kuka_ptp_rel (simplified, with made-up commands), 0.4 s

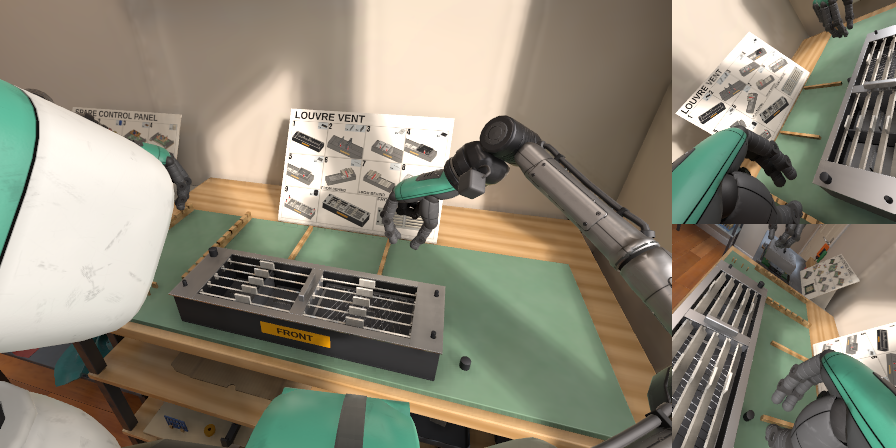R joints 104 69 -76 94 120 -73 -43, 536 -259 161, 4 9 -100, 39 91 10, 20, tips 15 29 125, 23 64 125, 7 64 126, -10 40 66, -21 40 59. L joints 107 63 -73 107 103 -66 -4, 529 157 204, 6 -11 -99, -63 76 -13, 20, tips 15 -29 125, 24 -64 126, 7 -65 126, -10 -40 66, -21 -39 59. Torso joints 177. Base. Camera 24 -216 499, 84 12 -52, 14 -99 -1

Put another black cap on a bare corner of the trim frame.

R: PTP_REL {A1 -5.24, A2 -7.67, A3 -2.29, A4 -4.58, A5 -3.15, A6 4.06, A7 -4.04}
L: PTP_REL {A1 -1.26, A2 -0.43, A3 5.96, A4 -9.20, A5 14.39, A6 -8.64, A7 -22.51}
L: GRIP(20.6)
SET_torso({t1 0.8})
